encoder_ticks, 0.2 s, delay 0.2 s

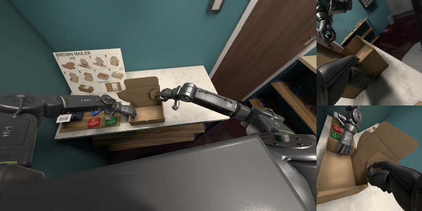R joints 29 49 -54 117 40 -49 17, 456 -111 123, 9 9 -99, 73 67 13, 0, tips 27 66 79, 26 88 103, 5 33 54, -8 32 50, -18 32 46. L joints 76 33 -128 79 -25 32 75, 438 106 14, -2 -9 -100, 17 98 -9, 3, tips 14 -33 103, 20 -49 105, 4 -49 104, -11 -48 102, -23 -48 91. Torso joints 815. Base. Camera 116 -14 669, 50 -10 -86, -19 -98 0
2374,2603,1439,3383,2504,1485,2236,0,27,66,79,26,88,103,5,33,54,-8,32,50,-18,32,46,2917,2419,589,2950,1764,2410,2896,3,14,-33,103,20,-49,105,4,-49,104,-11,-48,102,-23,-48,91,815,0,0,2048

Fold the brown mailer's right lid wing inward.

2373,2598,1460,3410,2477,1433,2286,0,27,66,79,26,95,100,5,33,54,-8,31,50,-18,31,46,2907,2414,589,2941,1763,2406,2893,0,18,-66,83,16,-30,96,4,-42,101,-10,-43,100,-23,-46,91,815,0,0,2048
